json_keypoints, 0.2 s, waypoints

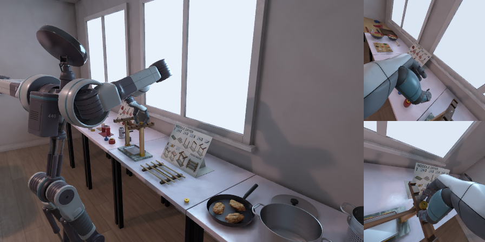R 627 8 1106, -1 0 -100, 49 -87 0, 35, tips 21 30 153, 34 85 155, 9 85 154. L 616 431 1230, 58 -58 -58, -70 -71 0, 47, tips 21 -24 153, 30 -91 155, 6 -91 154. Base. Camera -675 -1155 1577, 83 50 -26, 53 -85 3
{"right": {"points": [628.0, 8.4, 1225.9, 613.9, 32.2, 1106.0, 640.5, -15.6, 1105.9], "thumb": [21.4, 30.3, 152.8], "index": [34.0, 85.4, 154.8], "middle": [9.3, 85.5, 154.2]}, "left": {"points": [546.7, 500.5, 1298.8, 592.7, 407.6, 1229.8, 639.5, 454.9, 1229.5], "thumb": [21.0, -24.3, 153.0], "index": [29.7, -90.9, 154.6], "middle": [6.0, -91.5, 154.4]}, "base": [0.0, 0.0, 0.000]}

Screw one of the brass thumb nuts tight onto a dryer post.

{"right": {"points": [627.0, 6.4, 1226.5, 603.6, 21.1, 1106.5, 650.6, -7.6, 1106.5], "thumb": [21.5, 30.2, 152.8], "index": [34.0, 86.0, 154.8]}, "left": {"points": [546.1, 500.3, 1299.2, 592.2, 407.6, 1230.0, 638.8, 454.8, 1229.7], "thumb": [21.0, -24.4, 153.0], "middle": [6.0, -91.4, 154.3]}, "base": [0.1, -0.1, 0.000]}
